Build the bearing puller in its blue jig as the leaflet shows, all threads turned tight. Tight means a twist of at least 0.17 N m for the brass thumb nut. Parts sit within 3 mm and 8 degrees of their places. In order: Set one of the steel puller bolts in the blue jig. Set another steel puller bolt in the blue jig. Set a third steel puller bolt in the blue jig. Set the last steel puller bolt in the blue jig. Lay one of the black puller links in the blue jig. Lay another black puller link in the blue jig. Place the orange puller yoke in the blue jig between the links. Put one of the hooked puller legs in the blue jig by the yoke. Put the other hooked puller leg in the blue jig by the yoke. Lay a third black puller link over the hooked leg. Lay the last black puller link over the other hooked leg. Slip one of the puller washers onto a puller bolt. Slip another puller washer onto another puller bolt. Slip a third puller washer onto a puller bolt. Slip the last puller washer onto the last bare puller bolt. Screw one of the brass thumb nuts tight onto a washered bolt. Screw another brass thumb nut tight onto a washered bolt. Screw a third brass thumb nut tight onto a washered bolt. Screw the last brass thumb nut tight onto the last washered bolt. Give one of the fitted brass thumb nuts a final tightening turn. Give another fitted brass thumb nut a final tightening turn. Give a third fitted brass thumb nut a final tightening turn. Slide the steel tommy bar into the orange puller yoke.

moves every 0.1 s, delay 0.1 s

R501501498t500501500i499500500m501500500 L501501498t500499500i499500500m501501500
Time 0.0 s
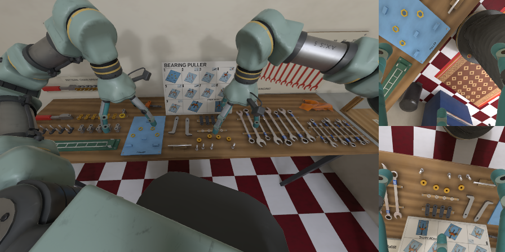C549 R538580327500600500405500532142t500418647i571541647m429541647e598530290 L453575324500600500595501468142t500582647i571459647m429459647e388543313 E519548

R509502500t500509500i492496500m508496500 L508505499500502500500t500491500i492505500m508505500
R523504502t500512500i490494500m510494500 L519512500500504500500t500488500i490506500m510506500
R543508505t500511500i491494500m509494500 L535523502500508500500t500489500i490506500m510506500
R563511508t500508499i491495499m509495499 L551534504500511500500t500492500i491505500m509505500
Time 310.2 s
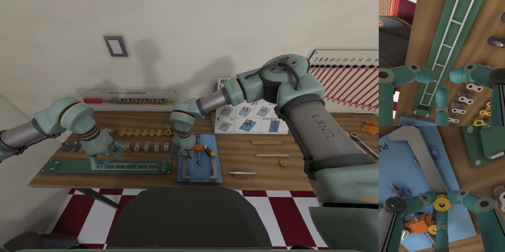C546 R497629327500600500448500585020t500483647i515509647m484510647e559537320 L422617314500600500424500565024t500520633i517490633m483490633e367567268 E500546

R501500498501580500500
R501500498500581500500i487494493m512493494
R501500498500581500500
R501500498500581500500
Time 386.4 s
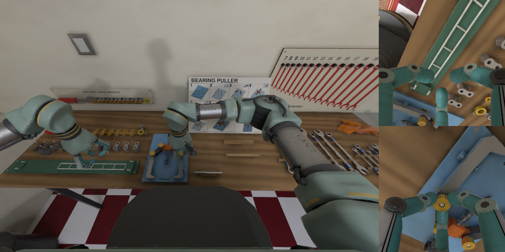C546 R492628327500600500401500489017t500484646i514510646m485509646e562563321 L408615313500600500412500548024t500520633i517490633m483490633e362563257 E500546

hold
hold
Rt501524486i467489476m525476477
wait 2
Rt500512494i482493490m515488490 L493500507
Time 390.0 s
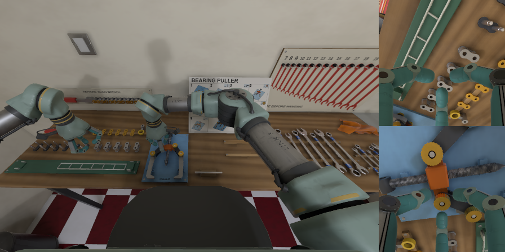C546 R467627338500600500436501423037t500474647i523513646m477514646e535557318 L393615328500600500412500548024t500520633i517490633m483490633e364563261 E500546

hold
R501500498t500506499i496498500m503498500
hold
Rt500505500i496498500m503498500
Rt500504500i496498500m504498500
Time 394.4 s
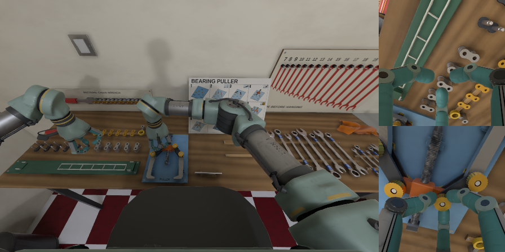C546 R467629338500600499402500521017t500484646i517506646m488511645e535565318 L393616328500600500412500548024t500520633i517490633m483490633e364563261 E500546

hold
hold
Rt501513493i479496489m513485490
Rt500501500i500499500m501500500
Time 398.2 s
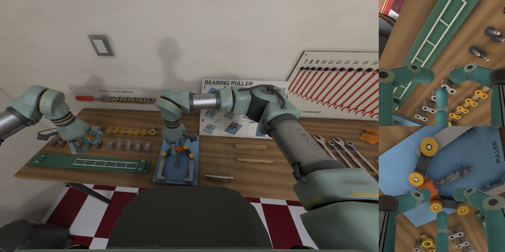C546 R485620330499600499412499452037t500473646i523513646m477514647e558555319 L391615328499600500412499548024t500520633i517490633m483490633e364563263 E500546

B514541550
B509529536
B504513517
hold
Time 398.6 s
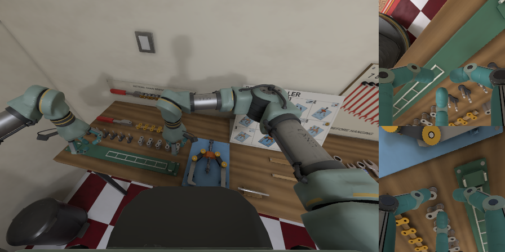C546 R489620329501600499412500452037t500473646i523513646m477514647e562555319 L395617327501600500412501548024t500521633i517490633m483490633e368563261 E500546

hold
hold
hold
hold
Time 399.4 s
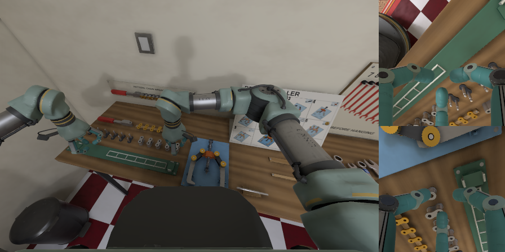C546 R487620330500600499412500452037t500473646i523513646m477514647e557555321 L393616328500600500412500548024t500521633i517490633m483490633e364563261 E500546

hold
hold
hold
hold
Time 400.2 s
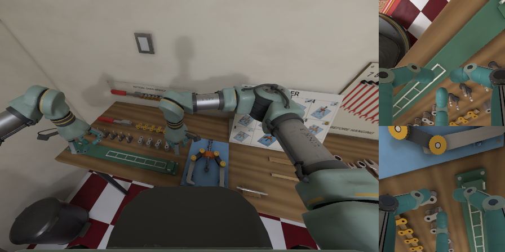C546 R490620329500600499418500442037t500473646i523513646m477514647e559554321 L393616328500600500412500548024t500521633i517490633m483490633e364563261 E500546

R540502481501459501500
R540506481500459500500
R533513484500466500500
R524518488500476500500
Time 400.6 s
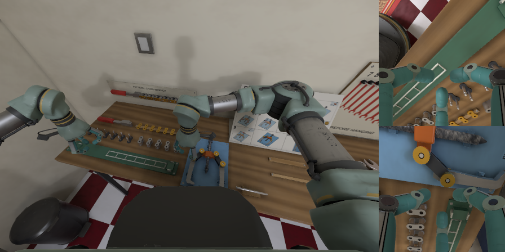C546 R502621324500600500450500414037t500473646i523513646m477514647e570551320 L393616328500600500412500548024t500521633i517490633m483490633e363563261 E500546

R514516492500486500500
hold
hold
hold
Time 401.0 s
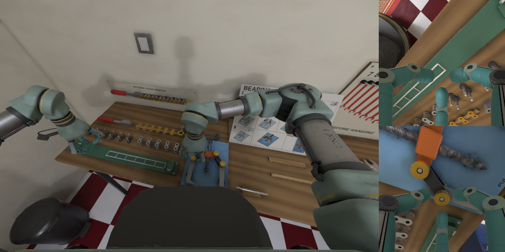C546 R506625322500600500465500406037t500473646i523513646m477514647e576553319 L392616328500600500412500548024t500521633i517490633m483490633e363563261 E500546

hold
R500505499
R500508499
R500511499
R500510499
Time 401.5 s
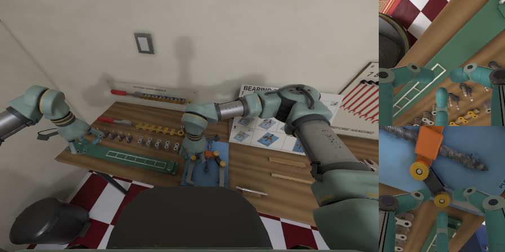C546 R506626322500600500465500406037t500473646i523513646m477514647e576554320 L392616328500600500412500548024t500521633i517490633m483490633e363563261 E500546

R501507498
hold
hold
hold
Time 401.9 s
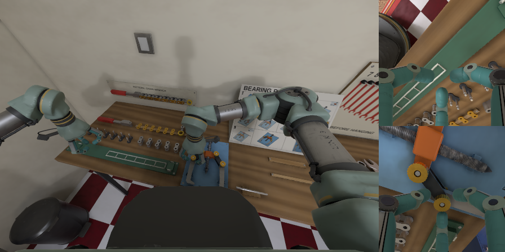C546 R506629322500600500465500406037t500473646i523513646m477514647e575555319 L393616328500600500412500548024t500521633i517490633m483490633e363563261 E500546

Rt500503500i497498500m504498500
Rt500504500i496498500m504497500
Rm504497500
R500500499t500504500i496498500m504497500
Rt500504500i496498500m505497500
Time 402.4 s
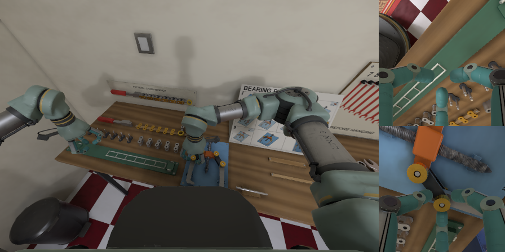C546 R506629322500600500465500406030t500477646i520512646m480511647e575555319 L392616328500600500412500548024t500521633i517490633m483490633e363563261 E500546

Ri496498500
Rt500504500i496498500
Rt500504500i500499500m500500499
Rt500504500i501500500
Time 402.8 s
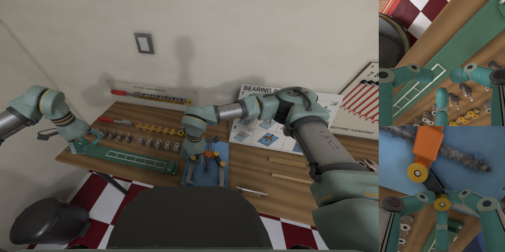C546 R506628322500600500465500406023t500481646i517510647m483510647e575555320 L393616328500600500412500548024t500521633i517490633m483490633e364563261 E500546

Rt500503499i494496497m508496497
Rt500512493i480489489m521488489
Rt500521487i470483479m531482479
R501500498500501500500t500524485i468482476m532481475
R501500498500503500500m532482476
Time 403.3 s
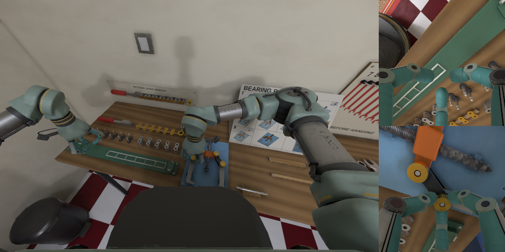C546 R506629322500600500465500406018t500484645i515509646m485508646e575555320 L393616328500600500412500548024t500521633i517490633m483490633e364563261 E500546

R501500498500505500500t500523486
R501500498500509500500
R501500498500512500500
R501500498500515500500
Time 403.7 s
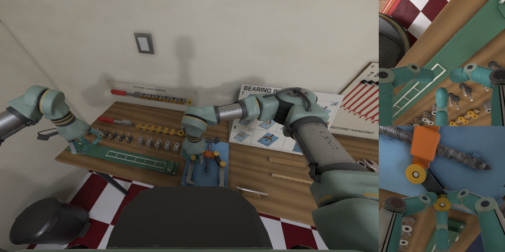C546 R506629322500600500459500409017t500484645i515508646m486509646e575556319 L393616328500600500412500548024t500521633i517490633m483490633e364563261 E500546

R501500498500516500500
R501500498500516500500
R502500498500516500500i467486477m529480477
R502500498500516500500
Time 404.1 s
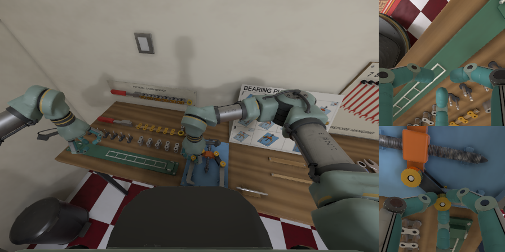C546 R506629322500600500445500417017t500484645i517506646m488511646e576557319 L393616328500600500412500548024t500521633i517490633m483490633e364563261 E500546

R502500498500517500500i466488477m527478477
R502500498500517500500
R502499498500517499500i464490476m526476477
R502499497500517500500
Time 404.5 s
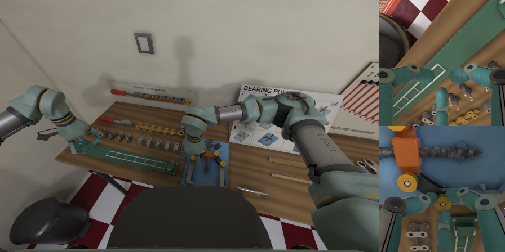C546 R506629322499600500431500427018t500484645i518505646m489512646e576559319 L393616328500600500412500548024t500521633i517490633m483490633e364563261 E500546

R502500497500517500500i464491476m525475477
R502500497500517500500
R501500497500517500500i463492476m525474477
R501499498500517500500
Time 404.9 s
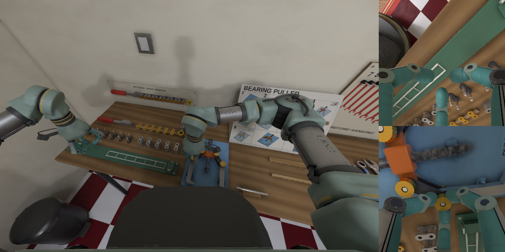C546 R506629322500600500420500440018t500484645i517505646m488512646e576561319 L393616328500600500412500548024t500521633i517490633m483490633e364563261 E500546

R501499498500517500500
R501500498500517500500t501523486i463494476m524472476
R500500499500517500500t501523487i464496477m524470476
R500500499500517500500
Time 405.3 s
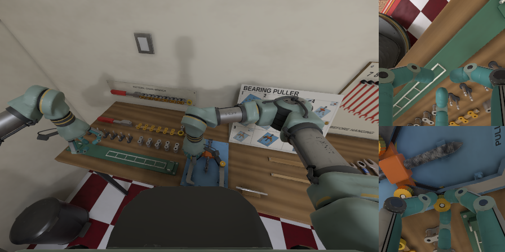C546 R506629322500600500411500455017t500484645i516504645m488514646e576562319 L392616328500600500412500548024t500521633i517490633m483490633e363563261 E500546

R500500500500517500500t501522487i464498477m524468475
R500500500500517500500
R500500500500518500500t501522487i463499478m523466475
R500500500500518499500
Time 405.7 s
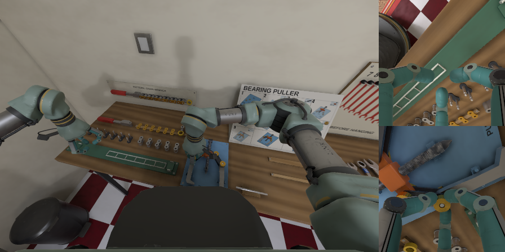C546 R506629322500600500404499471017t500484645i516503645m488514646e576564319 L392616329500600500412500548024t500521633i517490633m483490633e363563262 E500546

R500500500500517499500t501522487i463501478m522465474
R500500500500512500500t501522487
Rt501523487i463502478m522464474
R501499500501504500500t501523487i463503478
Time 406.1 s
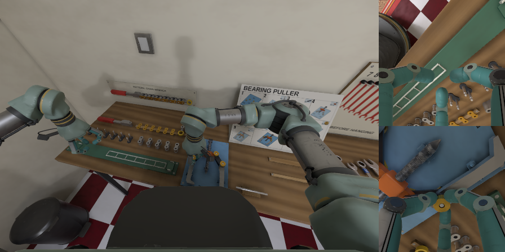C546 R506629322500600499401500487017t500484645i515504645m488513646e576566319 L392616329500600500412500548024t500521633i517490633m483490633e363564262 E500546

Rt502523486m521463473
Rt502523486
Rt502523487i463504478
Rt501517491i470501484m520470480 L504500498
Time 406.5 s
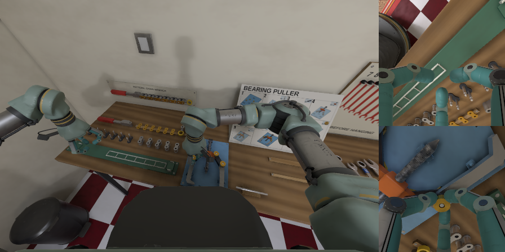C546 R507629322500600500401500488017t500485645i516504645m483507647e577566319 L393616329500600500412500548024t500521633i517490633m483490633e364563262 E500546

Rt500503499i491498497m509504499 L514501496500503500500
R494498506t500492503i506496501m496526509 L528503494500507500500
Rt500490503i508497501m495526509 L547505491500512500500
Rt500491502i506500500m494526507 L564505488500516500500
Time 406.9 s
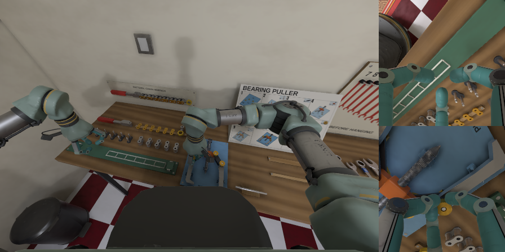C546 R507629322501600500401501490013t500487644i515506646m489489640e576566319 L397616328500600500414500552024t500521633i517490633m483490633e363564263 E500546

Rt500493501i503500499m493525507 L575505484500518500500
R495498499t500493501i505505500m483525508 L580505482500519500500
R495487497t500494501i505506500m480527508 L581505482500520499500
R500476496i504508500m483523505 L582505482500520499500
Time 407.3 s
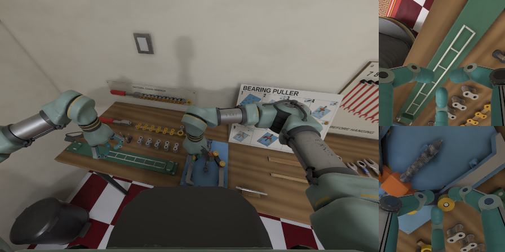C546 R506628322500600500401500490028t500478645i522508646m481507645e576565318 L420618324499600500426499567024t500521633i517490633m483490633e368567271 E500546

R525471503500498500500t500497501i501504501m496506501 L582504483500520499500
R552475511m503497500 L580504483500519500500
R575483518 L570503485500516500500
R586490521i499499500m504495499 L556503488500513500500
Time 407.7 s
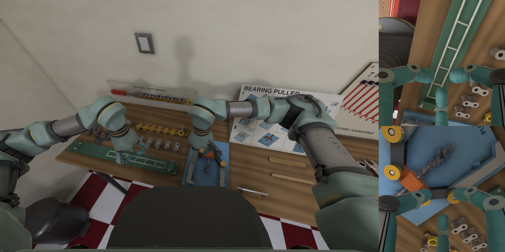C546 R515620324500600500401500488041t500474647i524514647m474517647e583560317 L446619319500600500442500581024t500521633i517490633m483490633e381572287 E500546

R590494522 L536502492
R590495522
R590495522m501499500
R590495522 L500500498
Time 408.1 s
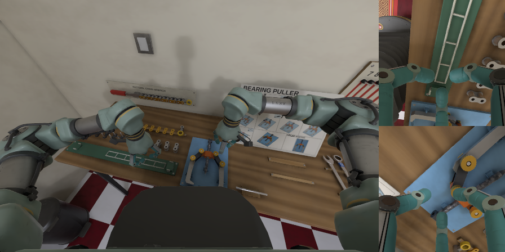C546 R542618332500600500401500488038t500474647i523513647m476514647e605556307 L456620317499600500449500586024t500521633i517490633m483490633e390574297 E500546

R590496522
R588496522
R576496519
R561497515
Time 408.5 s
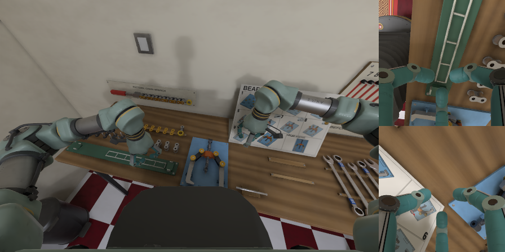C546 R570617340500600500401500488037t500474647i523513647m477513647e623553293 L457620317500600500449500586024t500521633i517490633m483490633e390574297 E500546

R538498509
hold
R506499500
hold
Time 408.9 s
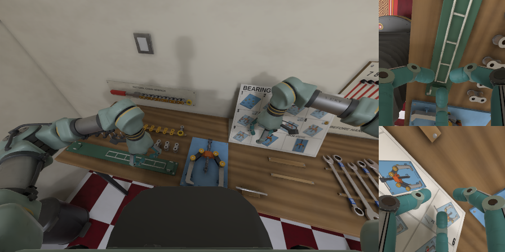C546 R583616343500600500401500488037t500474647i523513647m477513647e628552286 L456620317500600500449500586024t500521633i517490633m483490633e390574297 E500546

hold
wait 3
R497499499
hold
hold
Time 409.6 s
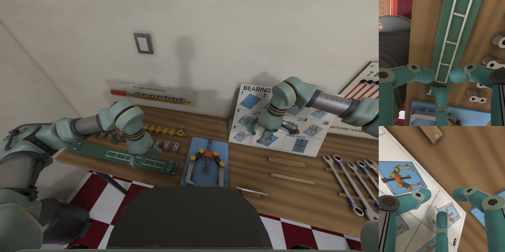C546 R583616343500600500401500488037t500474647i523513647m477513647e628552286 L457620317500600500449500586024t500521633i517490633m483490633e390574297 E500546

hold
hold
B500499499
B497491489
B491478472
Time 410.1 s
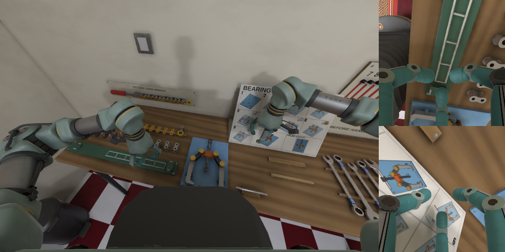C546 R583616343500600500401500488037t500474647i523513647m477513647e628552286 L457620317500600500449500586024t500521633i517490633m483490633e390574297 E500546

B485464454
B482456444
B482455444
B486463453
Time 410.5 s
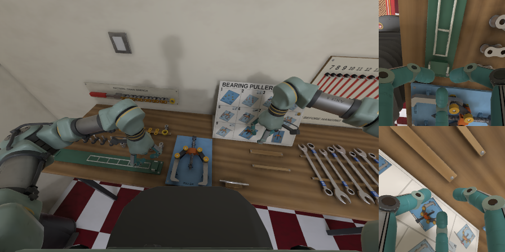C546 R585616342501600500401501488037t500474647i523513647m477513647e631552284 L458620316500600500449500586024t500521633i517490633m483490633e393574296 E500546

R493499500 B491476470
hold
hold
hold
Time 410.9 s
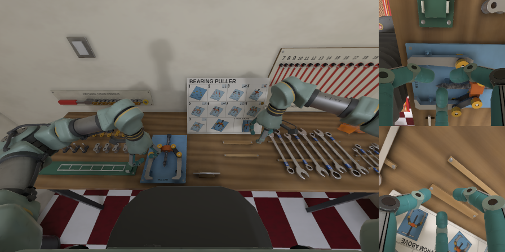C546 R581616343499600500401499488037t500474647i523513647m477513647e625552287 L455619317499600500449499586024t500521633i517490633m483490633e386574296 E500546

hold
hold
hold
hold
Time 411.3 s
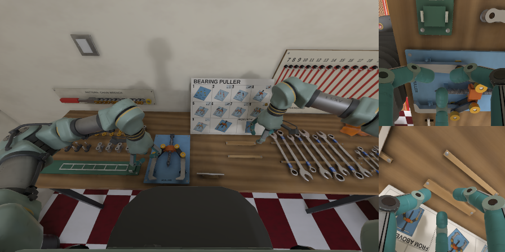C546 R583616343500600500401500488037t500474647i523513647m477513647e629552286 L457620317500600500449500586024t500521633i517490633m483490633e391574296 E500546

hold
L498501499
hold
hold
